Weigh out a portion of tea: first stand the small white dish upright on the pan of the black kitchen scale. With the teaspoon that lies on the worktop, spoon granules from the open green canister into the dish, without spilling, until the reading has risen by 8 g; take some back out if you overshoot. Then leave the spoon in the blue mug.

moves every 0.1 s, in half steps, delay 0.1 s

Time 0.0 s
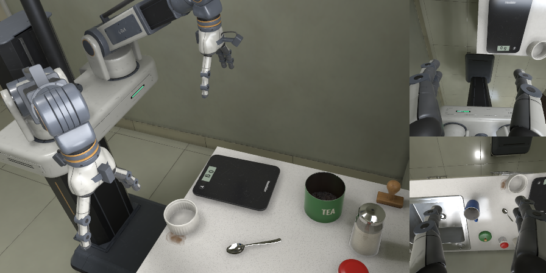C541 R434640364500600501543500590126t500425646i512574647m488574647e421588383 L488639474500600500457500410126t500575645i512426647m488426647e470589488

R499498502 L499498502
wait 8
R499498504t500501500i500499500m500499500 L499498504
R507508516500506500500t500505500i500495500m500495500 L504500517498500499500
R514522533500514500500 L513504534497500497500
R526538556500522500500t500504500i500496500m500496500 L522510558
R536552575498530499500t500504500i500496500m500496500 L527514576
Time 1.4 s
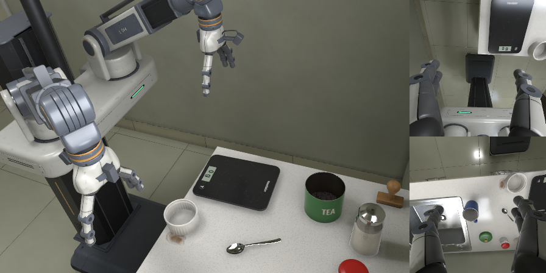C541 R436642367500600501547500588123t500429646i512569647m488569647e422590386 L489640477501600498457499410126t500575645i512426647m488426647e471590491

R542562586498534499500 L532516585502500501500
R544566590500536500500t500502501 L534516590
R544568590500538500500t500510503i500492502m500492502 L534516587
R542568589501538498500t500501500i500499500m500499500 L530514581503500500500
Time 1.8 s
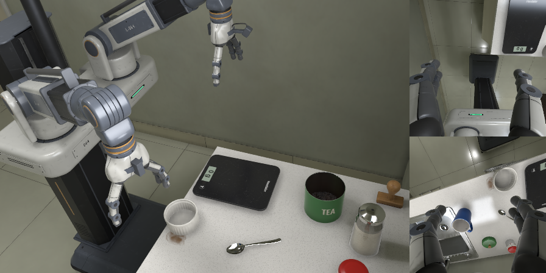C541 R445656384499600500567500574115t500433646i512565647m488565647e428602402 L496644494500600498457499410126t500575645i512426647m488426647e476593506

R541572585501536498500t500509501i500493501m500493501 L522510564
R537576574501530498500t500498499i500501499m500501499 L516506543
R524574552501520498500t500506500i500495500m500495500 L507502522
R511566528500512500500t500494498i500505499m500505499 L502500507
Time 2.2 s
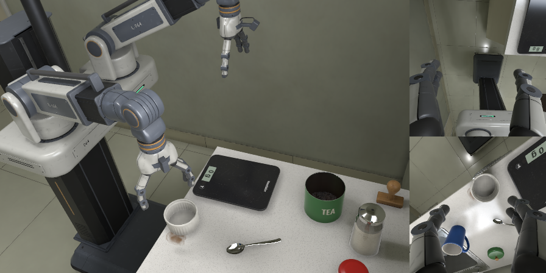C541 R454672402499600500584501554104t500440647i512560648m488560648e434615417 L502646508500600499457499410126t500575645i512426647m488426647e480595516

R504556511
R500546503
R499524502500500497500
R497506500
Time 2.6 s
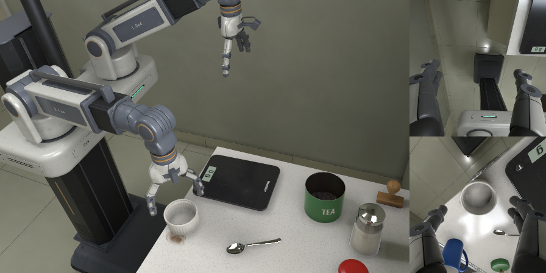C541 R456685406499600500587501549112t500435646i512564647m488564647e435626420 L502647509500600499457500410126t500575645i512426647m488426647e480596517

hold
hold
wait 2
R499496502 L496496502
R499494502
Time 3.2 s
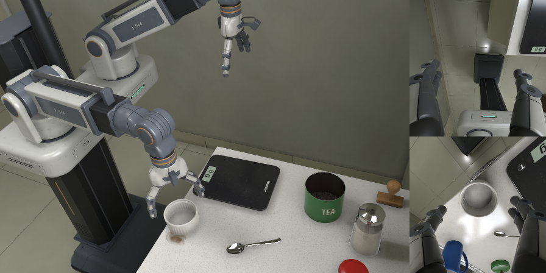C541 R455686406500600500587500549114t500434645i512565647m488565647e434627420 L502647509500600500457500410126t500575645i512426647m488426647e480596517

hold
hold
hold
R500512500502500501500t500506500i500496500m500496500
R501530498
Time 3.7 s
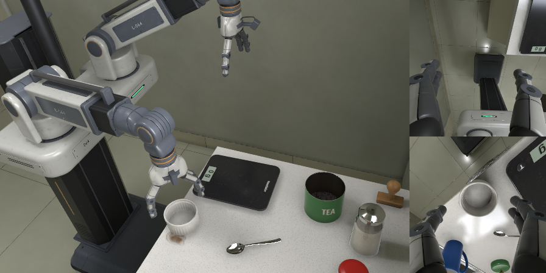C541 R455686406500600500587500549114t500434645i512565647m488565647e434626420 L502646509500600500457500410126t500575645i512426647m488426647e480596517

R503544497
R501550498t500499500i500501500m500501500
R500546500t500505502i500496501m500496501
R499534502t500501500i500498500m500498500
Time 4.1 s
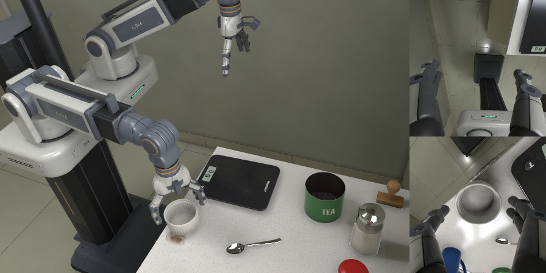C541 R456695405499600500587500549105t500439646i512561647m488561647e435633420 L502646509500600500457500410126t500575645i512426647m488426647e480596517

R499518502t500506501i500495501m500495501
Rt500515501i500488501m500488501
Rt500501500i500500499m500500499
Rt500506500i500495500m500495500
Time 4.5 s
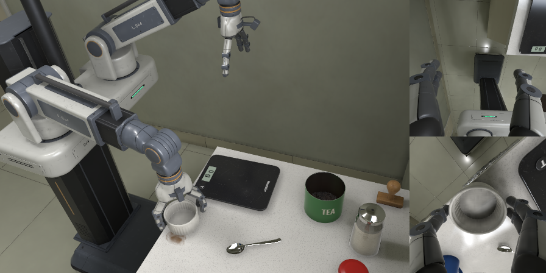C541 R456700405499600500587500549094t500445647i512556648m488556648e435637420 L502646509500600500457500410126t500575645i512426647m488426647e480596517

Rt500491498i500501498m500501498
Ri500491499m500491499
Rt500498499i500501499m500501499
Rt500511500i500495500m500495500
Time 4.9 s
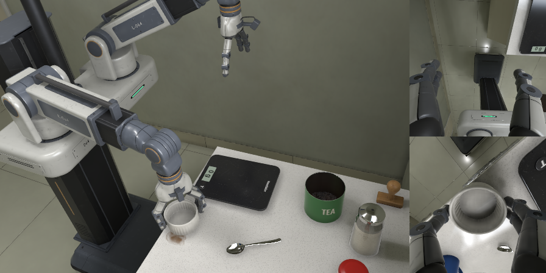C541 R456700406500600500587500549091t500443646i512552647m488552647e435637420 L502646509500600500457500410126t500575645i512426647m488426647e480596517

Rt500520500i500491500m500491500
Rt500521499i500487500m500487500
Ri500488500m500487500
Rt500517499i500487500m500486500
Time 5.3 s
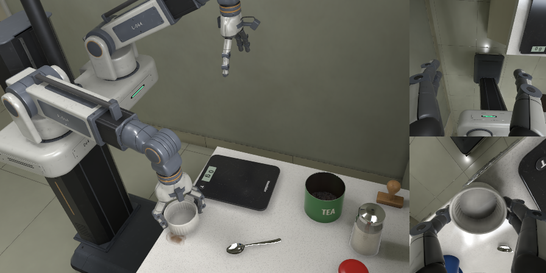C541 R456700405500600500587500549080t500451646i512548647m488549647e435637420 L502646509500600500457500410126t500575645i512426647m488426647e480596517

Rm500485500
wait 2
R499480502
R499462502
R500444503500498500500
R506436505500496500500
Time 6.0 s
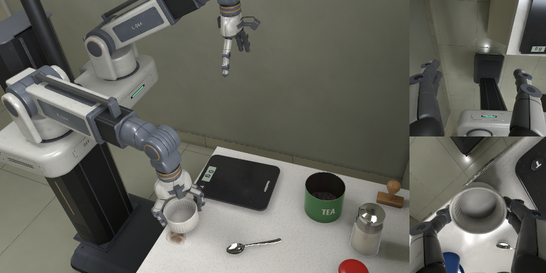C541 R456696406500600500587500549080t500451646i512548647m488549647e435635420 L502646509500600500457500410126t500575645i512426647m488426647e480596517

R521444515500492500500
R536462528500488500500
R556478540500480500500
R571490550500474500500
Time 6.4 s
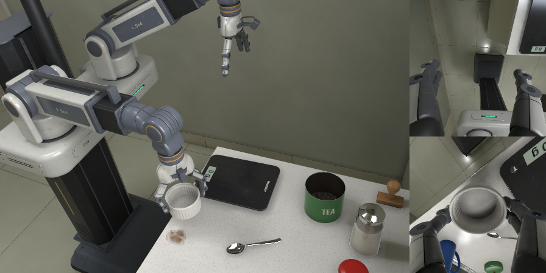C541 R461685409500600500584500554080t500451646i512548647m488549647e439626422 L502646509500600500457500410126t500575645i512426647m488426647e480596517

R578496556500472500500
R581498559500472500500
R581498559501472498500
R578498556501472498500
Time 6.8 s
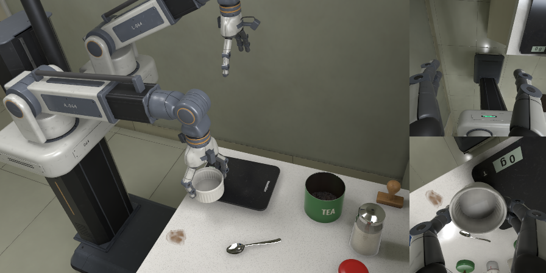C541 R477685420499600500571501570080t500451646i512548647m488549647e455625430 L502646509500600500457500410126t500575645i512426647m488426647e480596517

R574500552500474500500
R565504547500476500500
R544516532501484498500
R523528517501492498500
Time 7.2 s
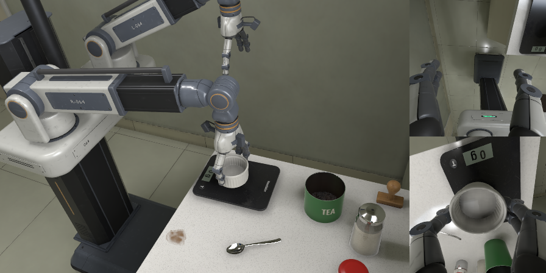C541 R494686431498600500556501583080t500451646i512548647m488549647e470626439 L502647509500600500457500410126t500575645i512426647m488426647e480596517

R508536507
R500534503
R497518500
hold
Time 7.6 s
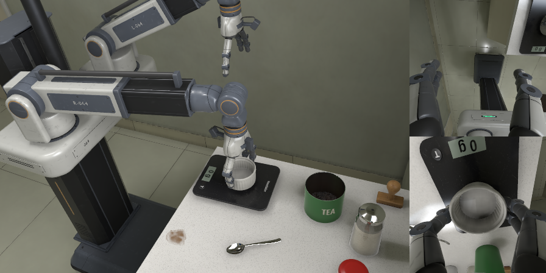C541 R497693434499600500553500585080t500451646i512548647m488549647e473632440 L502647509500600500457500410126t500575645i512426647m488426647e480596517

R497496500
hold
hold
R499500502
R499504502
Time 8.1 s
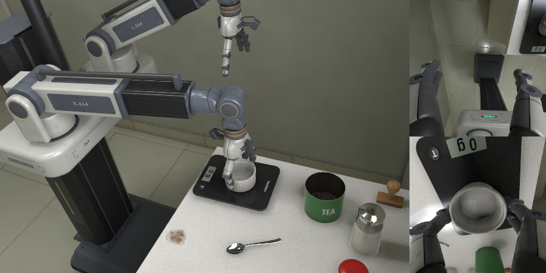C541 R497694434499600500553500585080t500451646i512548647m488549647e473633440 L502647509500600500457500410126t500575645i512426647m488426647e480596517

R497506500
R497504500
R499496502
hold
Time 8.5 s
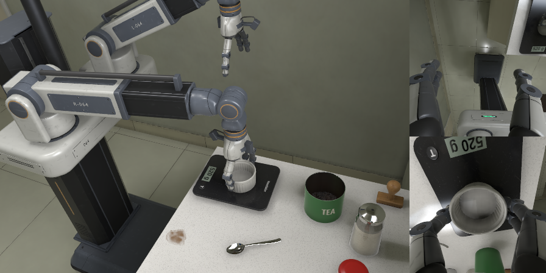C541 R497695434499600500553500585080t500451646i512548647m488549647e473634440 L502646509500600500457500410126t500575645i512426647m488426647e480596517

hold
hold
hold
hold
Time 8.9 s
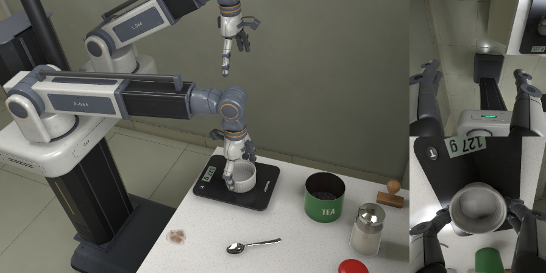C541 R497695434499600500553500585080t500451646i512548647m488549647e473634440 L502647509500600500457500410126t500575645i512426647m488426647e480596517

R498498499t500511500i500492500m500491500
Rt500503500i500498500m500498500
Rt500499500i500501500m500501500
R497498500t500497500i500502500m500502500
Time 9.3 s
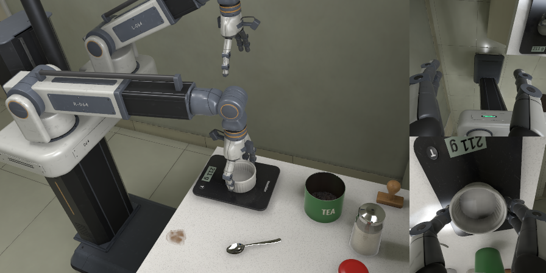C541 R497695434499600500553500585082t500451646i512549647m488550647e473634440 L502646509500600500457500410126t500575645i512426647m488426647e480596517

Rt500496500i500503500m500503500
Rt500494500i500505500m500505500
Rt500494500i500506500m500506500
Rm500504500
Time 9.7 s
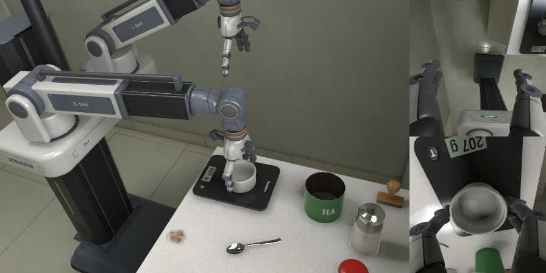C541 R497695434499600500553500585091t500446646i512553647m488554647e473634440 L502647509500600500457500410126t500575645i512426647m488426647e480596517

hold
hold
R499494502
R497482500
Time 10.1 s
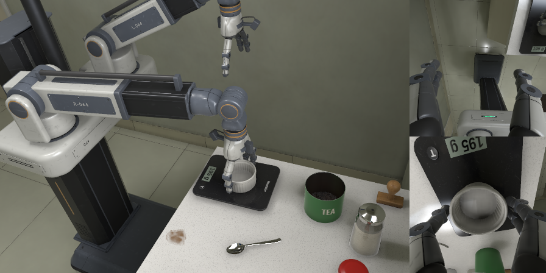C541 R497695434499600500553500585097t500443646i512556647m488556647e473634440 L502647509500600500457500410126t500575645i512426647m488426647e480596517

R497470500
R497456500498498499500
R499450502
R499456502
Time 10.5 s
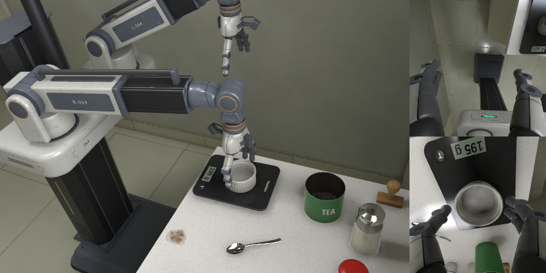C541 R497688434500600500553500585097t500443646i512556647m488556647e472629440 L502647509500600500457500410126t500575645i512426647m488426647e480596517

R498470499
R498484499
hold
hold
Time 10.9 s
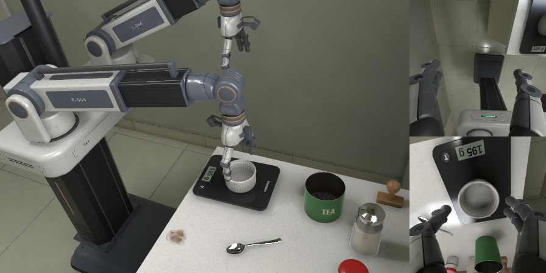C541 R497683433500600500553500585097t500443646i512556647m488556647e473624440 L502647509500600500457500410126t500575645i512426647m488426647e480596517

R510484495t500494500i500505500m500505500
R522468490500502500500t500491500i500512500m500512500
R529462488500506500500t500491500i500511500m500511500
R530464486502512501500t500493500
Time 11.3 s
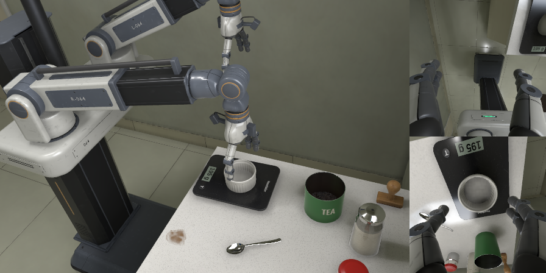C541 R500679432500600500554500584111t500436646i512564647m488564647e475621439 L502646509500600500457500410126t500575645i512426647m488426647e480596517

R533472483503526503500
R537478482503542505500
R537484482505556507500
R537488482508562507500
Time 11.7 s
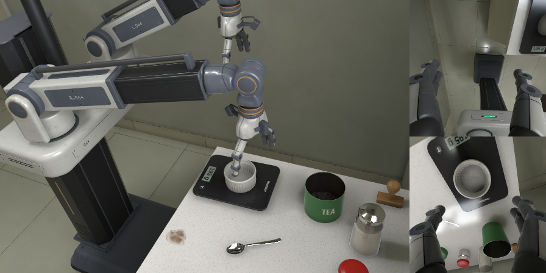C541 R508674428496600502572501569120t500431646i512568647m488568647e484616435 L502647509500600500457500410126t500575645i512426647m488426647e480596517

R534492482508566507500
R533494483509566505500
R531494485510566503500
R530494483510568501500
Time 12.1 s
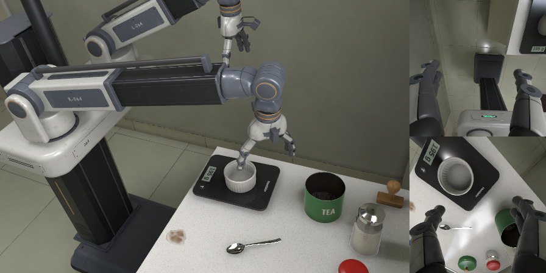C541 R516673425495599511596502527120t500431646i512568647m488568647e494615427 L502647509500600500457500410126t500575645i512426647m488426647e480596517

R530496483510568498500
R529496485508566494500
R529496485508566491500
R527496484511566491500
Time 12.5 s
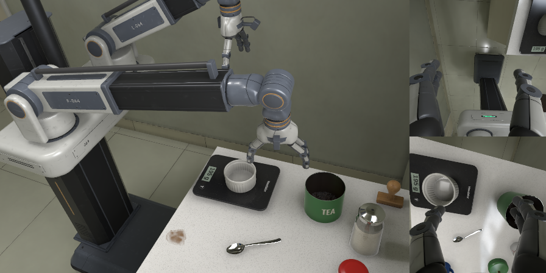C541 R523673421504598518597500478120t500431646i512568647m488568647e497615420 L502647509500600500457500410126t500575645i512426647m488426647e480596517

R527496484512566492500
R529496485512566492500
R529496485511566493500
R529494485512566495500
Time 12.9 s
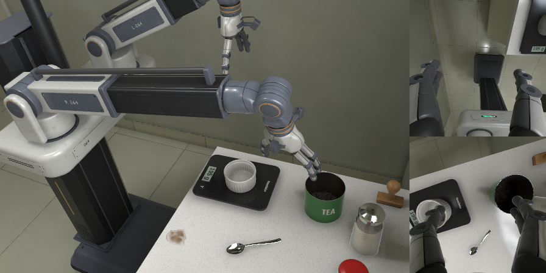C541 R530672418519596520575499434120t500431646i512568647m488568647e495616415 L502647509500600500457500410126t500575645i512426647m488426647e480596517

R531494485512566495500
R531496485511568493500
R530496486508568494500
R529494488505566494500
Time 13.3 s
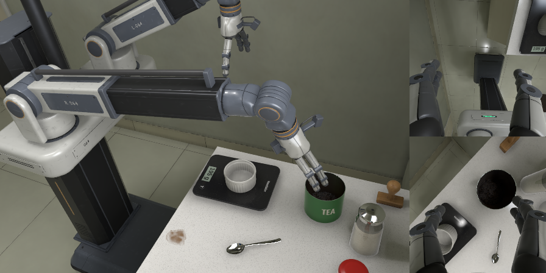C541 R537672414532594515533504406120t500431646i512568647m488568647e494617414 L502647509500600500457500410126t500575645i512426647m488426647e480596517

R530496489502566491500
R530498489502566489500
R528498489499564489500
R525498490498558490500
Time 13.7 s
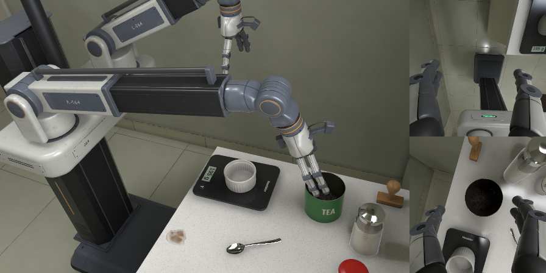C541 R544672411541591499485506401120t500431646i512568647m488568647e495618419 L502647509500600500457500410126t500575645i512426647m488426647e480596517

R519502493498544490500
R514508496498530493500
R505514497498516499500
R501518498500506500500
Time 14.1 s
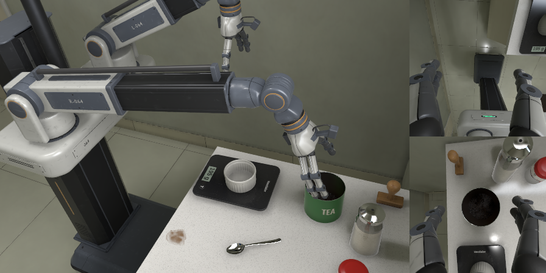C541 R549674409543589486457506410120t500431646i512568647m488568647e498620425 L502647509500600500457500410126t500575645i512426647m488426647e480596517

R499512502
hold
hold
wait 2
R498512499t500505500i500495500m500495500
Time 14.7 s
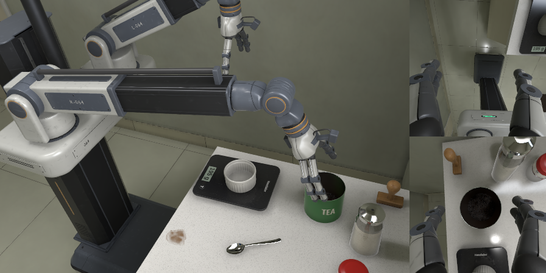C541 R549676409543589485456506410120t500431646i512568647m488568647e498623426 L502647509500600500457500410126t500575645i512426647m488426647e480596517

R498528496498500499500
R498544496
R498552499t500501500i500499500m500499500
R498548499t500506501i500495501m500495501
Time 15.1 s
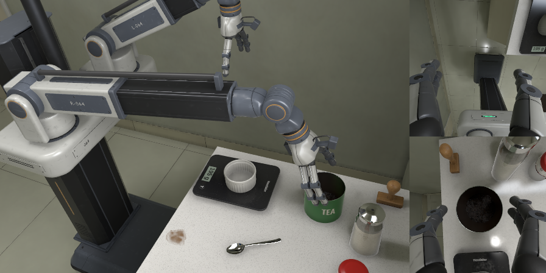C541 R549682408543589485456506410111t500436646i512563647m488563647e498628425 L502647509500600500457500410126t500575645i512426647m488426647e480596517

R497538500t500499500i500499500m500499500
R497518500t500506501i500494501m500494501
Rt500497499i500502499m500502499
Rt500499499i500502499m500502499
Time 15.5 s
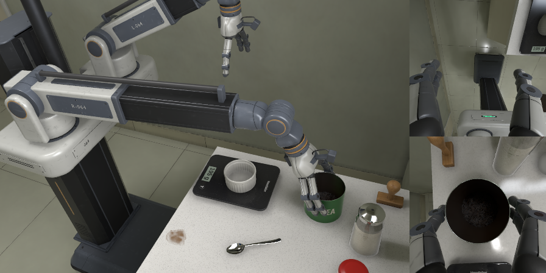C541 R549691408543589485456506410106t500438646i512561647m488561647e498636425 L502647509500600500457500410126t500575645i512426647m488426647e480596517

Rt500497499
Rt500503500i500497500m500497500
Rt500512500i500488500m500488500
Rt500513500i500488500m500488500
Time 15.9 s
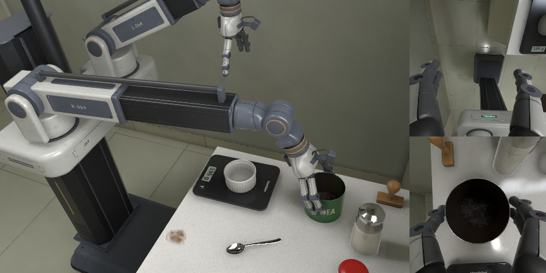C541 R549691408543589485456506410108t500437646i512562647m488562647e498636425 L502647509500600500457500410126t500575645i512426647m488426647e480596517

Rt500501500i500499500m500499500
Rt500502501i500500501m500499501
Rt500508501i500496501m500494501
Rt500514500i500490501m500490501
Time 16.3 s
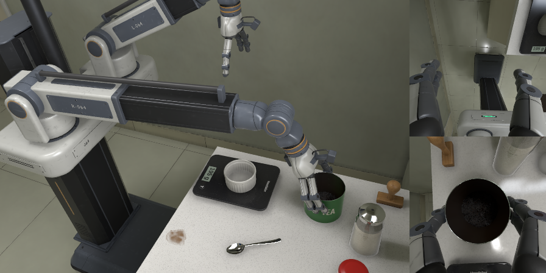C541 R549691408543589485456506410094t500444646i512555647m488555647e498636425 L502647509500600500457500410126t500575645i512426647m488426647e480596517

Rm500490500
Rt500512500i500490500m500488500
hold
Rt500512500i500490500
R496494502
R494480500
R490462499
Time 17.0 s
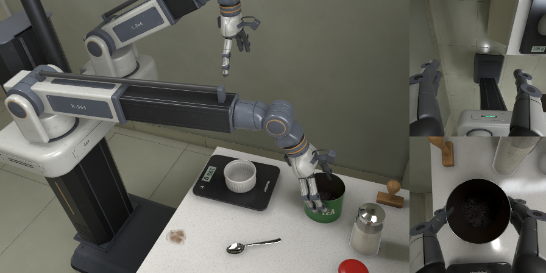C541 R549691408543589485456506410089t500447646i512552647m488554647e498635425 L502647509500600500457500410126t500575645i512426647m488426647e480596517

R480450499
R470448498
R450462494
R431480491
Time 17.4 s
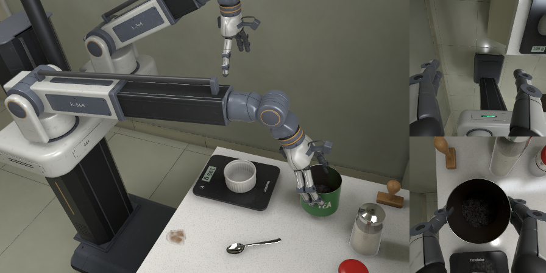C541 R545682408544589485456506410089t500447646i512552647m488554647e494628425 L502647509500600500457500410126t500575645i512426647m488426647e480596517

R418492491
R411496493
R408496490
R407496489
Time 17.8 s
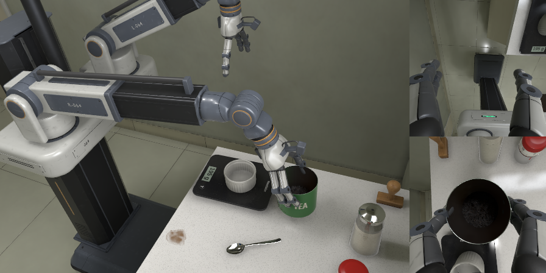C541 R529680406544589485456506410089t500447646i512552647m488554647e479627424 L502647509500600500457500410126t500575645i512426647m488426647e480596517

R407496489
R407496492
R408496490
R408498490
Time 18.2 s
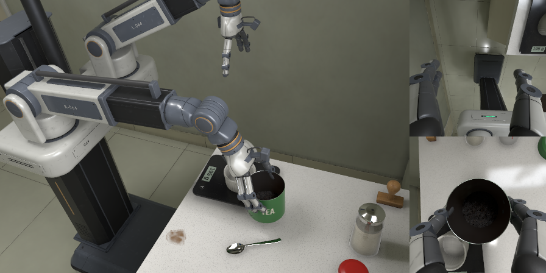C541 R509680403544589485456506410089t500447646i512552647m488554647e460627424 L502647509500600500457500410126t500575645i512426647m488426647e480596517

R408498490
R408496490
R416498491
R423502492
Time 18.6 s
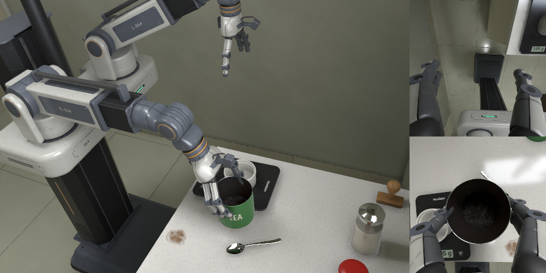C541 R490680401544589485456506410089t500447646i512552647m488554647e441627423 L502647509500600500457500410126t500575645i512426647m488426647e480596517

R440516493
R459530496
R477538499
R487536500
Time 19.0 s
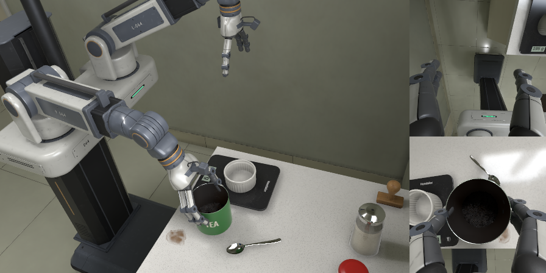C541 R477684400544589485456506410089t500447646i512552647m488554647e429631423 L502646509500600500457500410126t500575645i512426647m488426647e480596517

R493520499
hold
hold
hold
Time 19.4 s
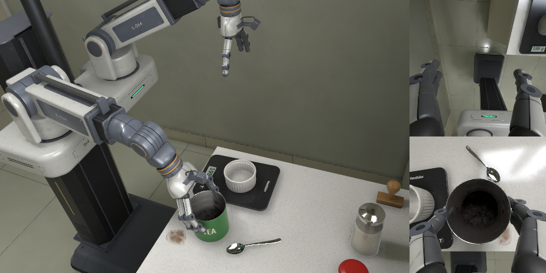C541 R475689399544589485456506410089t500447646i512552647m488554647e428635423 L502646509500600500457500410126t500575645i512426647m488426647e480596517

R499498502
R499502502
R499506502
R499506502
R499496502
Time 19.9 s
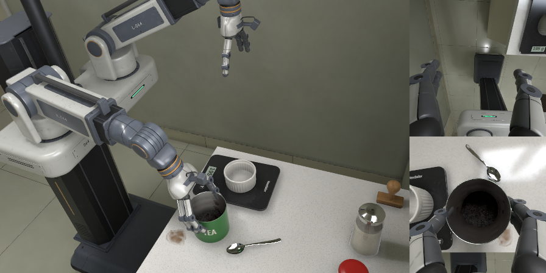C541 R475691399544589485456506410089t500447646i512552647m488554647e428636423 L502646509500600500457500410126t500575645i512426647m488426647e480596517

hold
hold
hold
R497496500
hold
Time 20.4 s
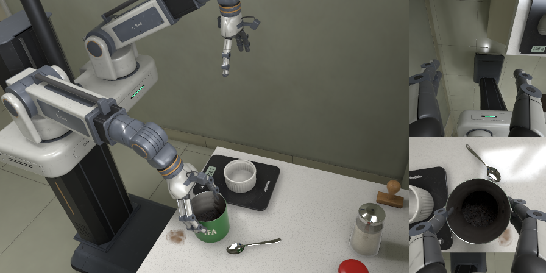C541 R475690399544589485456506410089t500447646i512552647m488554647e428636423 L502646509500600500457500410126t500575645i512426647m488426647e480596517

Ri500491500
R499498502t500506500i500496500m500495500
Rt500499500i500501500m500501500
Rt500498500i500502500m500502500
Rt500497500i500503500m500503500
Rt500496500i500504500m500504500
Rt500493500i500506500m500506500
Rm500504500
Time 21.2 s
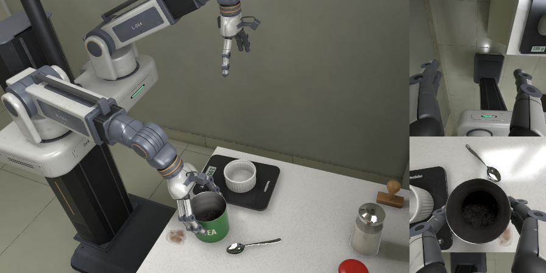C541 R475690400544589485456506410095t500444646i512556647m488557647e428636423 L502646509500600500457500410126t500575645i512426647m488426647e480596517

hold
hold
hold
R497490500
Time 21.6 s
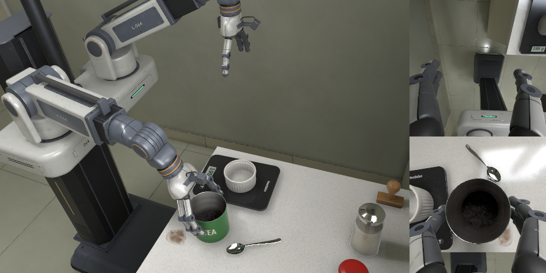C541 R475690400544589485456506410105t500438646i512560647m488561647e428636423 L502646509500600500457500410126t500575645i512426647m488426647e480596517

R497478500
R499462502
R499448502
R500446500
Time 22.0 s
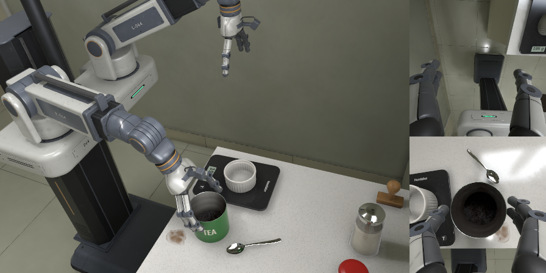C541 R475685400544589485456506410105t500438646i512560647m488561647e428632423 L502646509500600500457500410126t500575645i512426647m488426647e480596517

R500456500
R499474502
R499488502
hold
